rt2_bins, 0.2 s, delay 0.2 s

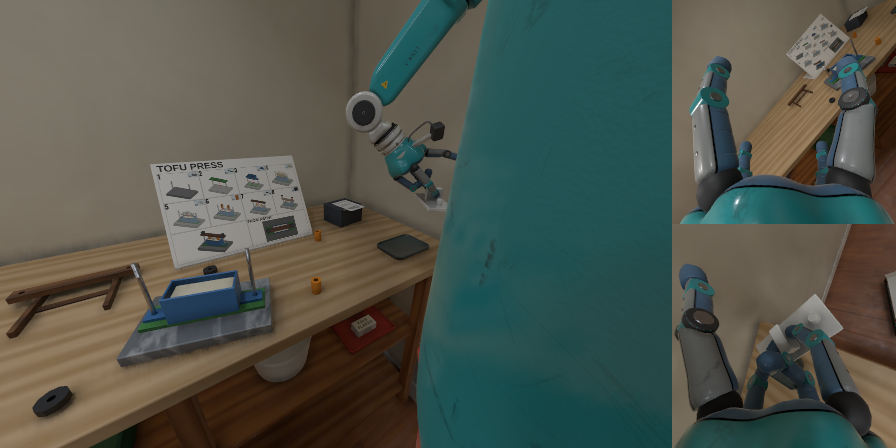R 180 -588 237, -63 -32 -71, 63 32 -71, 59, tips 0 -89 114, 11 0 125, 0 -17 79, -11 0 125. L 347 318 388, 59 -80 -7, -80 -59 5, 126, tips 0 73 123, 73 0 123, 0 -73 123, -73 0 123. Base. Head -60 23. Camera 125 -81 362, 46 -79 -40, -87 -50 0

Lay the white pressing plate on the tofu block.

0 128 128 128 128 128 128 136 128 128 128 128 128 128 128 128 128 128 128 128 128 128 128 128 128 128 0 128 128 128 128 128 128 128 128 128 128 128 128 128 128 128 128 128
